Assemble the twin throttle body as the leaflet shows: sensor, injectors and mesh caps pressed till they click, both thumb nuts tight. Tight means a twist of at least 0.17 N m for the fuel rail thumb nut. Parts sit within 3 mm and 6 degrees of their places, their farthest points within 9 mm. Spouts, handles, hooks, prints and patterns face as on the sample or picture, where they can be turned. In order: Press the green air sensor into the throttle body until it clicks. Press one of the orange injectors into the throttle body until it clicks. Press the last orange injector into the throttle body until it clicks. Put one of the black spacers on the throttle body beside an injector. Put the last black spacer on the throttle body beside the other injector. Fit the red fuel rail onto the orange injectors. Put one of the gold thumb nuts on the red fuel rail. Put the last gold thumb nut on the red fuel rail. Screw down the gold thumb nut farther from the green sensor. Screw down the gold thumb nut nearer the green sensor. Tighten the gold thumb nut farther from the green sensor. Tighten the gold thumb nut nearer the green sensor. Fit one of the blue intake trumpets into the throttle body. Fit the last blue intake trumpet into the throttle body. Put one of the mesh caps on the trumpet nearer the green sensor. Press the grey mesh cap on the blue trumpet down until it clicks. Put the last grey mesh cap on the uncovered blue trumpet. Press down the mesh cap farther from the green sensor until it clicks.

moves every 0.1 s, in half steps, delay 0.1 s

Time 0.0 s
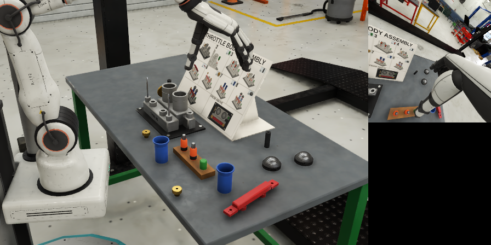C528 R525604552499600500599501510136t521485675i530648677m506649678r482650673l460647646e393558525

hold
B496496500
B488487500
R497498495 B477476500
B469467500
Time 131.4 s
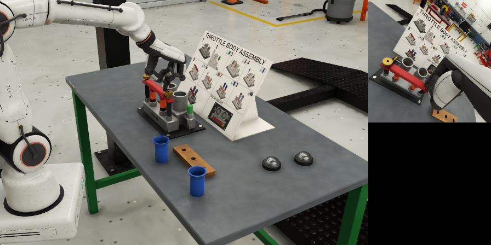C528 R487641592499600499587501549000t530562614i525564676m508562605r486557594l469555585e387557501

R525504471
R518506460i499503501
R509506457
R496502459i500498499
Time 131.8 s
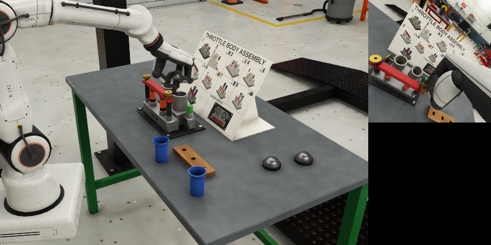C528 R492642587499600500587501549000t530563614i524571678m508562605r486557594l469555585e388557502

R483498465i500497499
R471498479
R464498496
R468498513
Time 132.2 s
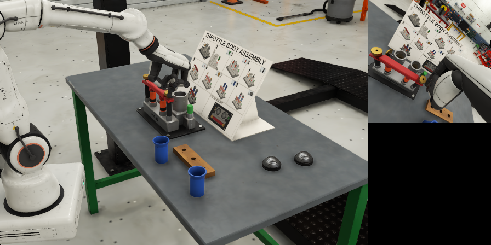C528 R488642581500600500587500549000t530563614i524567677m508562605r486557594l469555585e382557498

R474498526
R480496537i499504501
R488492541
R502492539
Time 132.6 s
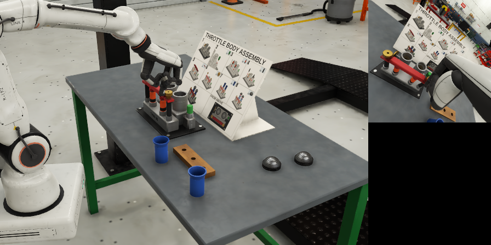C528 R482641586499600500587501549000t530562614i525563675m508562605r486557594l469555585e381557497

R517492533
R527498518
R534502501i500503501
R531504483
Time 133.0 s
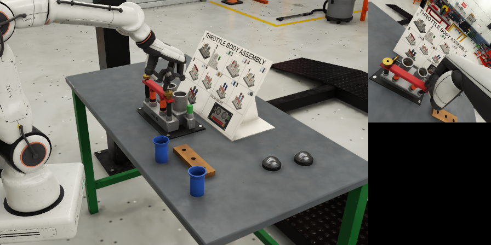C528 R487641592499600499587501549000t530562614i525565676m508562605r486557594l469555585e386557501

R525506471
R518506460i499503501
R511506457
R496504459i500498499
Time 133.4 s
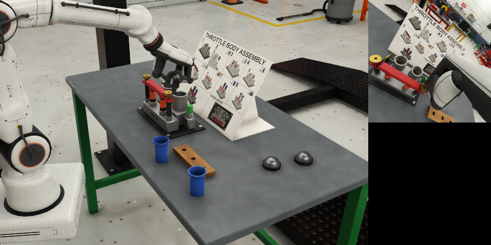C528 R493642586499600500587501549000t530563614i524571678m508562605r486557594l469555585e387557502

R483500465i500497499
R471498479
R464498496
R466498513
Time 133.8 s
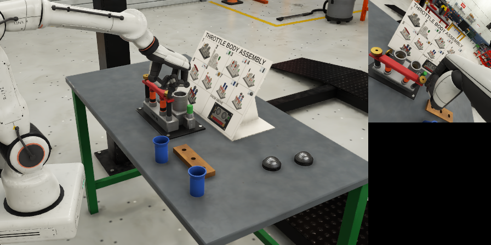C528 R487642581500600500587500549000t530563614i525567677m508562605r486557594l469555585e381557497

R472498526
R480494537i499504501
R490490539
R502492537i499505502
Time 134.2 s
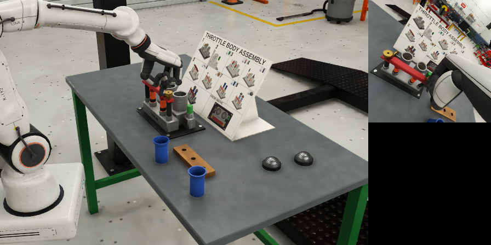C528 R482641586499600500587501549000t530562614i525564675m508562605r486557594l469555585e381557496

R513494534
R511498520i499505502
R503498505i500501500
R500496498502500498500
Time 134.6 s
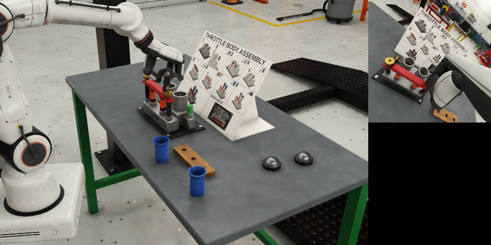C528 R484641592499600499587501549000t530563614i524569677m508562605r486557594l469555585e386557500

hold
hold
Ri499502501
R504500499
R509500497
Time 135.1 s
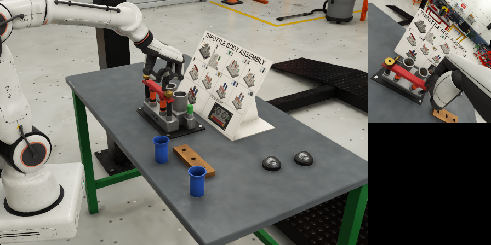C528 R484640592500600500587500549000t530562614i525566676m508562605r486557594l469555585e386557500

R511500496
R511500496
R510500498
R510500498
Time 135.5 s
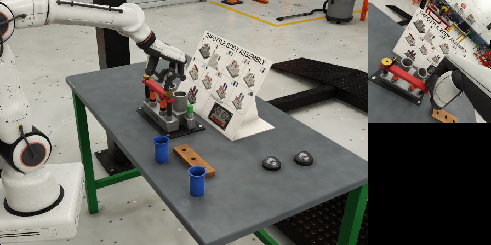C528 R487641592500600500587500549000t530563614i525567676m508562605r486557594l469555585e386557501

R511500496
R509500493
R508500489
R506502487
